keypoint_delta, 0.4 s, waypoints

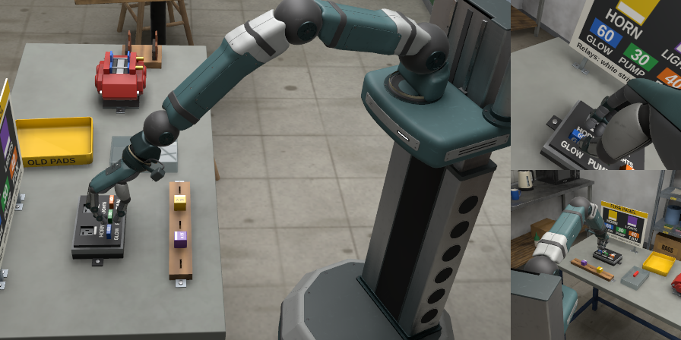R -239 1122 1145, 1 98 -20, -99 -1 -10, 12, tips 16 32 124, 21 59 125, 4 60 124. Base. Camera 1206, 4 64 76, 100 -7 0

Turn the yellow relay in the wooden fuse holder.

R554490560533501519470502511t499485500i500517500m500516501 B500500500
